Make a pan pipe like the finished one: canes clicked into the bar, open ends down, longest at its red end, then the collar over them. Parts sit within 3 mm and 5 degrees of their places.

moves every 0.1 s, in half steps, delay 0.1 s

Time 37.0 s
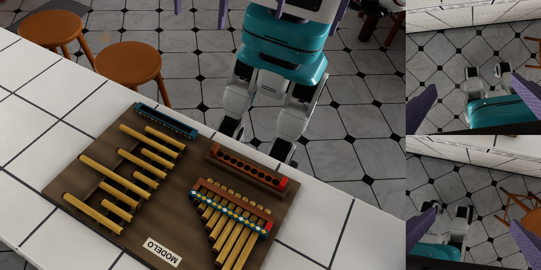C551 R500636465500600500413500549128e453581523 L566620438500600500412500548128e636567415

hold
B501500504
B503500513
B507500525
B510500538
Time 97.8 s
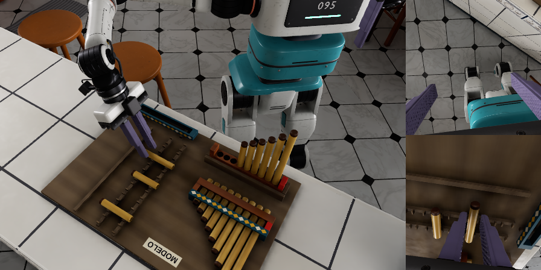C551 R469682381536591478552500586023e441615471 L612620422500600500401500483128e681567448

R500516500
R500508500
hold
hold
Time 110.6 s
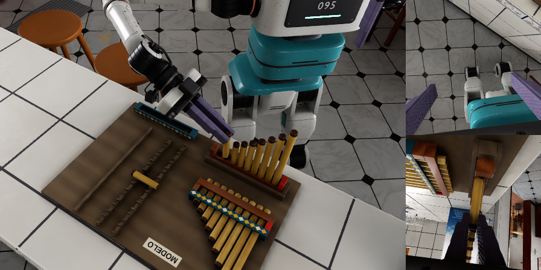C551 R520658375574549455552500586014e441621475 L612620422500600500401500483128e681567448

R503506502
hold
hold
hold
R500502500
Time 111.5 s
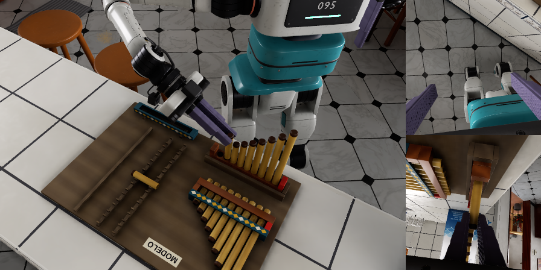C551 R521661376574549455552500586014e441621475 L612620422500600500401500483128e681567448

R500532500e501506496
R498534499e499506497
R497534501e501504496
R499532502e499502497
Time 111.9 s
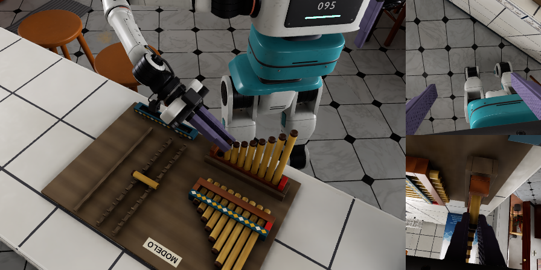C551 R521668376575549455552500586014e441622474 L612620422500600500401500483128e681567448

R500526500
hold
hold
R499512502
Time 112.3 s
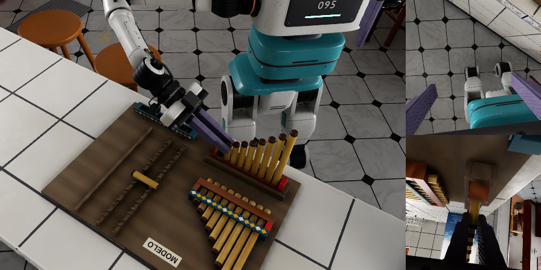C551 R521668376575547454552501585014e441622474 L612620422500600500401500483128e681567448

R499500502
R499494502
R499490502
hold
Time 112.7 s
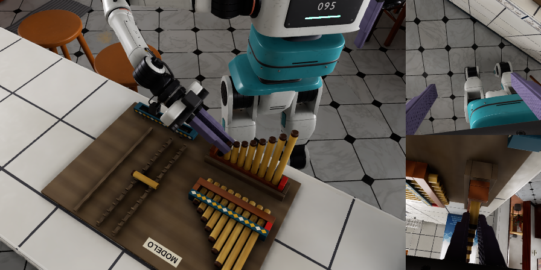C551 R521667376574549455552500586014e441622474 L612620422500600500401500483128e681567448

hold
hold
R499502502
R499506502502500501510
R499506502502500501509
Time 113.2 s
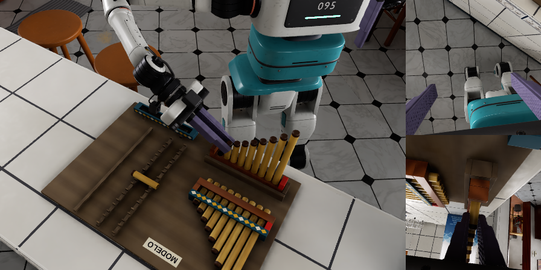C551 R521668376574550455552500586014e441621474 L612620422500600500401500483128e681567448

hold
R498502499
R497500501
R492492504
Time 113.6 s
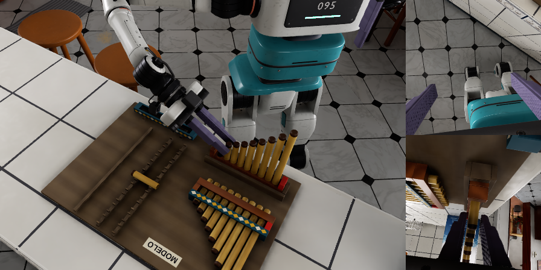C551 R521668376574550455552500586023e441621474 L612620422500600500401500483128e681567448

R482482509
R465476512
R449478511
R432490500504500508500
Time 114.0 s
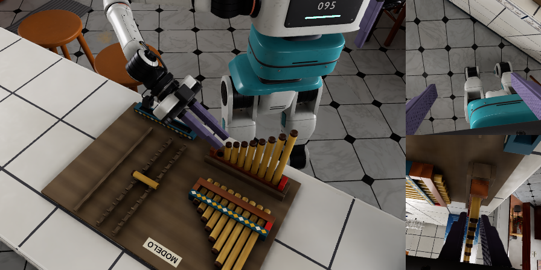C551 R513664378574550455552500585023e442622480 L612620422500600500401500483128e681567448

R417504487509500516500e499498494
R399518474512500521500e496500473
R385526467515500525500
R378532465515500527500
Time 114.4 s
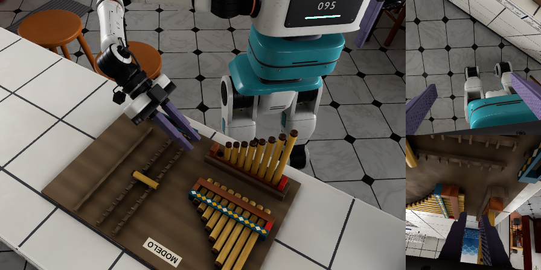C551 R492667374566564460552500585023e441621476 L612620422500600500401500483128e681567448

R379534468517500529500
R392532470517500529500
R409530474515500527500
R429524480514500526500
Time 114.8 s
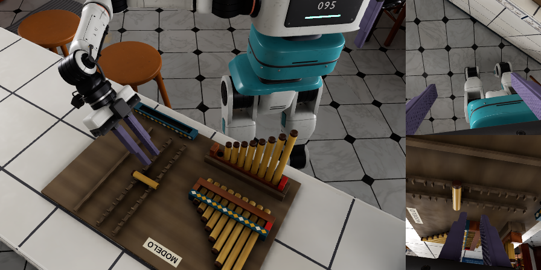C551 R468673368552580469552500586023e441619464 L612620422500600500401500483128e681567448

R449518487511500522500
R472512491507502515500
R489508495
R496504499501500503500
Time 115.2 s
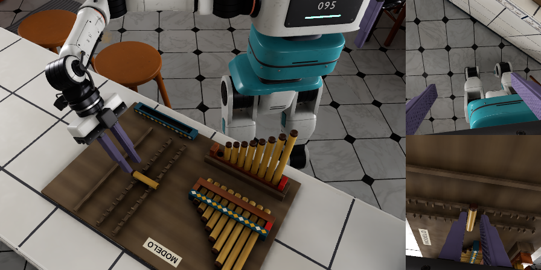C551 R461676366543586474552500585023e441618458 L612620422500600500401500483128e681567448

hold
hold
hold
R500512500
R500522500
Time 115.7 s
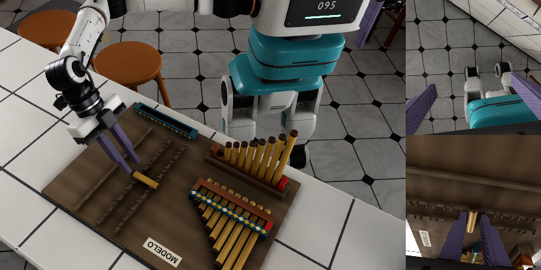C551 R461676366543587474552500586023e441618458 L612620422500600500401500483128e681567448

R500530500
R500532500
R500526500
R500516500
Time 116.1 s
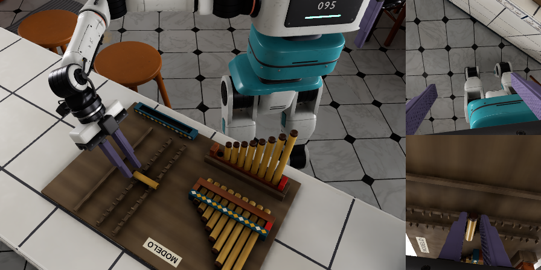C551 R461683366543587474552500586023e441618458 L612620422500600500401500483128e681567448

R501506498
R500502500
hold
R500500500500500500477
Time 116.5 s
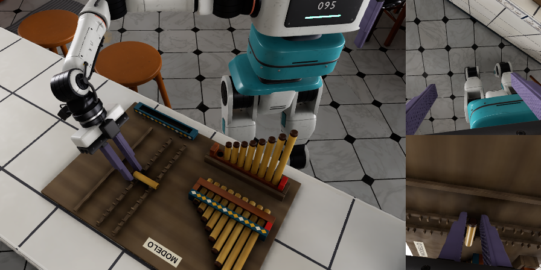C551 R461684366543587474552500586023e441618458 L612620422500600500401500483128e681567448

hold
hold
hold
hold
hold
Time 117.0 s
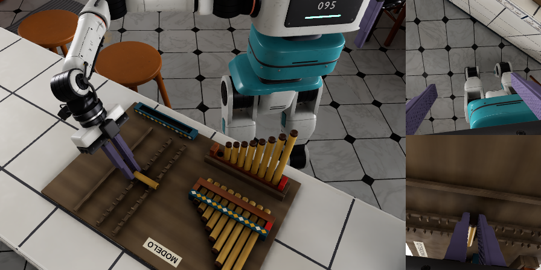C551 R461684366543587474552500586014e441618458 L612620422500600500401500483128e681567448

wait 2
R500488500
R500474500
R502458501504504498500
R508448503512512494500
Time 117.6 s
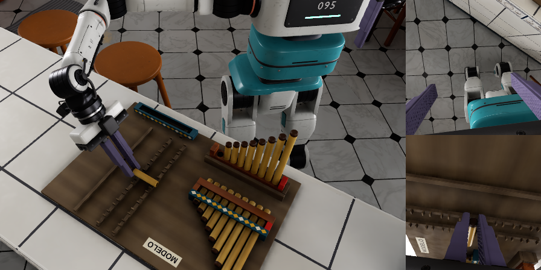C551 R461679366543587474553499585014e441618458 L612620422500600500401500483128e681567448

R519442504523526487500
R532438507536542479500
R545434512550560469500
R557434515562572463500
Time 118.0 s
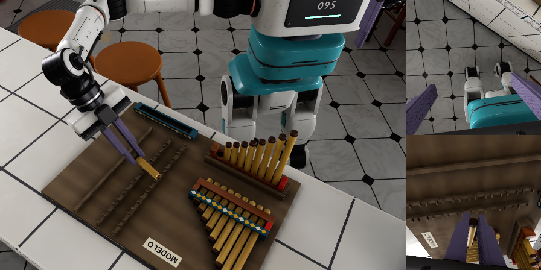C551 R467665368550585482573470561014e442617454 L612620422500600500401500483128e681567448

R572440518569578460500
R583446521570580458500
R587456521570582458500
R587466521571582457500e493506534
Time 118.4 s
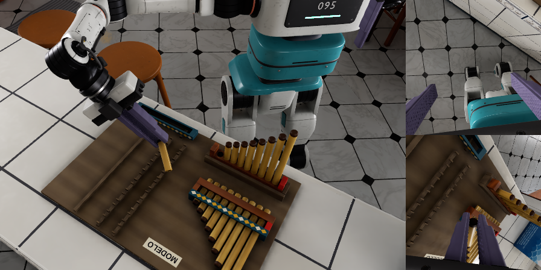C551 R485654372567574488573432488014e442617454 L612620422500600500401500483128e681567448

R587478521571582457500e494510544 Le500504500
R586486520570582458500e493506556
R580492518570582458500e496500563
R569500516570580458500e497498564
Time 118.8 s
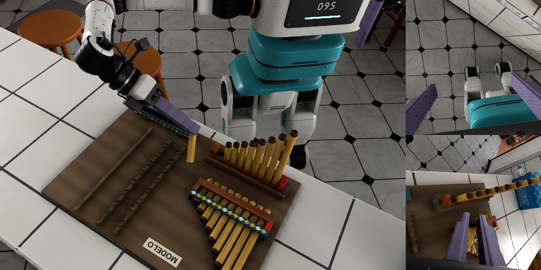C551 R503650376578559477521442422014e441618465 L612620422500600500401500483128e681567448

R558506511567578459500e500498563
R548510508563574461500
R538514509553562469500
R527518506541548475500
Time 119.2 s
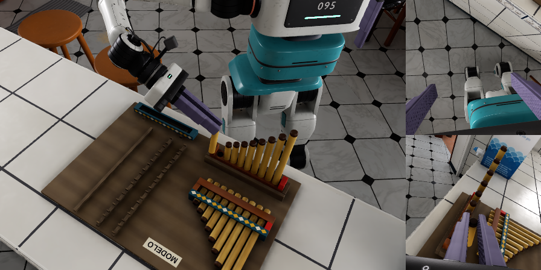C551 R514652378576550460462485409014e441616477 L612620422500600500401500483128e681567448

R517524504526530484500
R508526503513514492500
R502522501507506497500
R500516500
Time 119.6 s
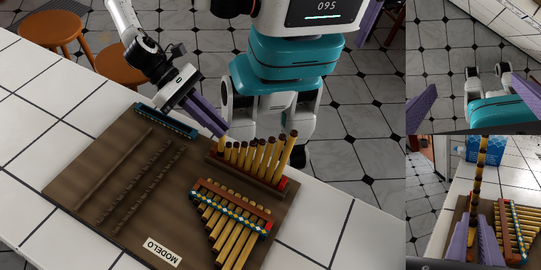C551 R517657378574550455448500415014e442614479 L612620422500600500401500483128e681567448

R500512500
R500508500
hold
hold
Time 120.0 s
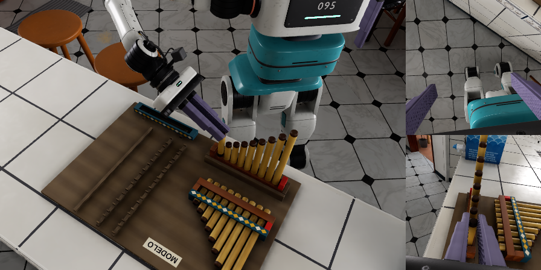C551 R517659378574550455448500415014e442614479 L612620422500600500401500483128e681567448

hold
R500504500
R498508499
R498512499
R500514500
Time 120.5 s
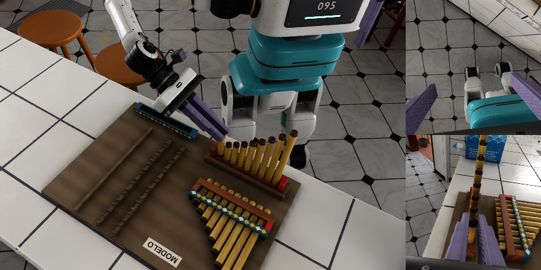C551 R516660378574550455448500415014e442614479 L612620422500600500401500483128e681567448

R500522500
R500530500e499510494
R500536500
R500536500
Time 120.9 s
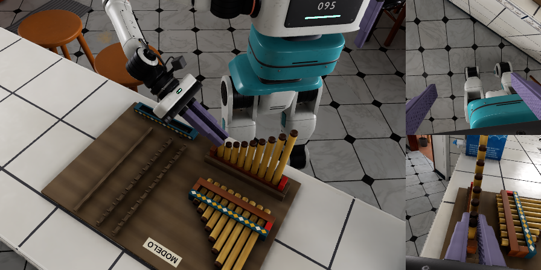C551 R517666378574550455448500415014e441616478 L612620422500600500401500483128e681567448

R500532500
R500526500
R497528501
R497522501
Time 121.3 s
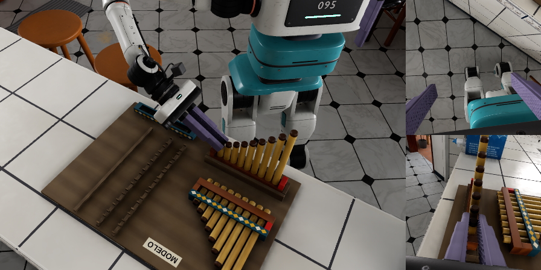C551 R517669378575547454448499415015e441616477 L612620422500600500401500483128e681567448

R499510502
R499498502
R499492502
R499488502
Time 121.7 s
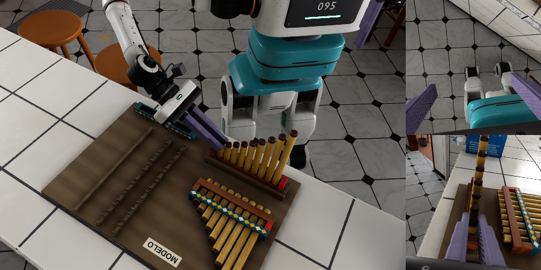C551 R517668378574550455448500415014e441616477 L612620422500600500401500483128e681567448

R499490502
hold
hold
hold
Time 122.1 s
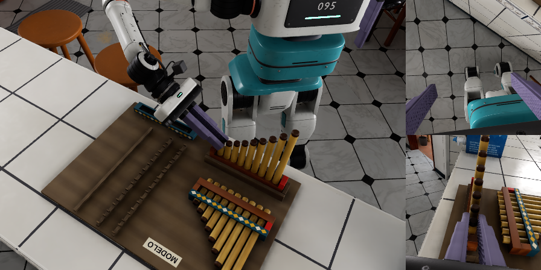C551 R517667378574550455448500415014e441615477 L612620422500600500401500483128e681567448

R499504502
R499510502500500500510
R497510501500500500509
hold
hold
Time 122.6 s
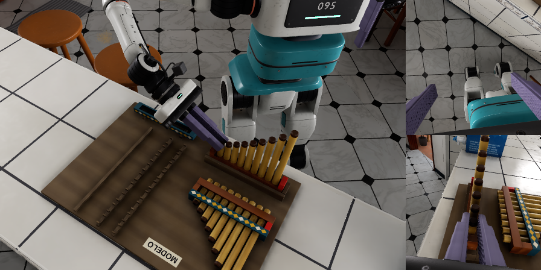C551 R517669378574549455448500415016e441615477 L612620422500600500401500483128e681567448

R500500500
hold
R500500500
R491492506
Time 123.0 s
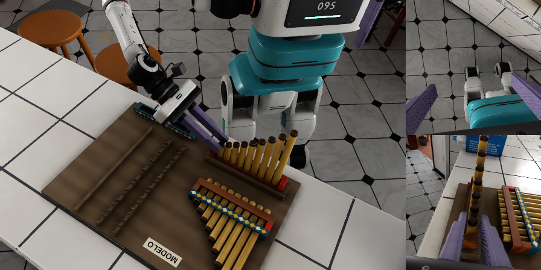C551 R516669378574550455448500415023e441615477 L612620422500600500401500483128e681567448

R482484512
R467478523
R453478533501500503523e511502551
R439490546506500512500e514494561
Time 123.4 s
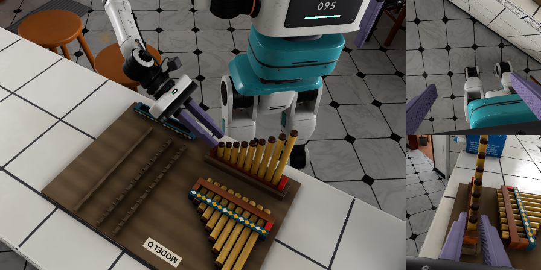C551 R511665382574550455448500415023e443615485 L612620422500600500401500483128e681567448

R429506558512498521500e516478557
R421520569516498526500e520470555
R416530573518500530500e523466552
R417534572519500532500e522464542
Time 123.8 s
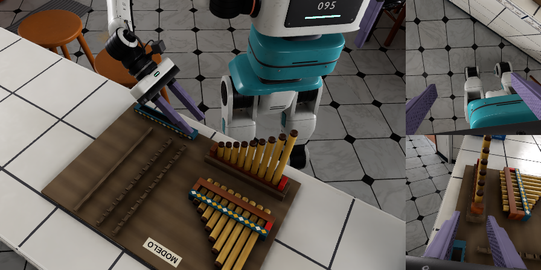C551 R495667396565565460448500415046e448609498 L612620422500600500401500483128e681567448

R424532564521500534500e520460528
R439526550520500531500e513466513
R456520535516498526500e507472505
R476514520510498517500e503480499
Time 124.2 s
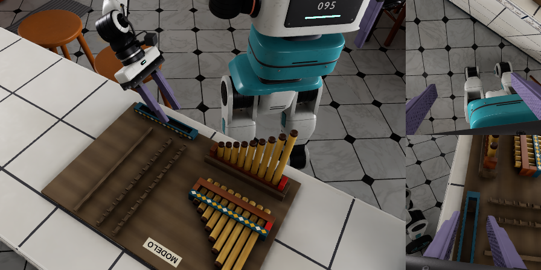C551 R480673408548583471448500415046e451602502 L612620422500600500401500483128e681567448

R490510510506500509500e502486497
hold
hold
hold
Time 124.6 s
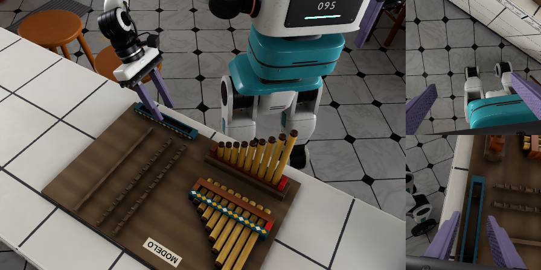C551 R478675411542587474448500415046e451600501 L612620422500600500401500483128e681567448

R500512500
R500526500
R500536500
R500538500
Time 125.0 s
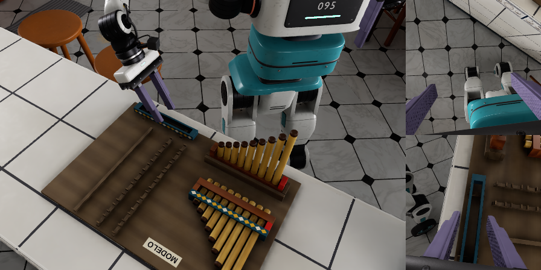C551 R478678411543587474448500414046e450601500 L612620422500600500401500483128e681567448

R500530500
R500520500
hold
hold
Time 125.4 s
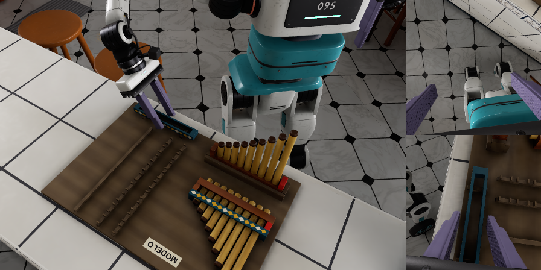C551 R478684411543587474448500414046e450601499 L612620422500600500401500483128e681567448

hold
R500500500500500500460
R500500500500500500460
R500500500500500500460
R500500500500500500460
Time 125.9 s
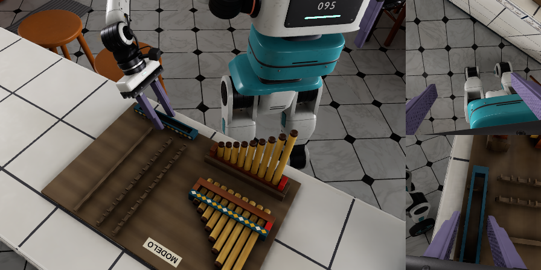C551 R478684411543587474448500414030e450601499 L612620422500600500401500483128e681567448

hold
hold
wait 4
R501480498
R506456495e503500509
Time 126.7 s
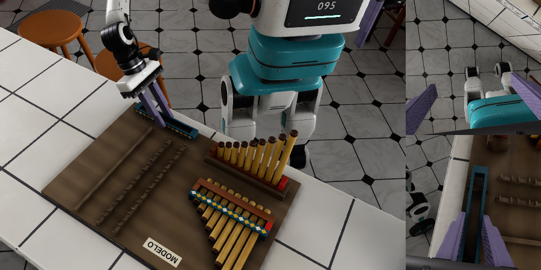C551 R478683410543587474448500415028e450601499 L612620422500600500401500483128e681567448

R521420483e501498506
R540388469e496492488
R562372455e485490458
R580368443e474496429
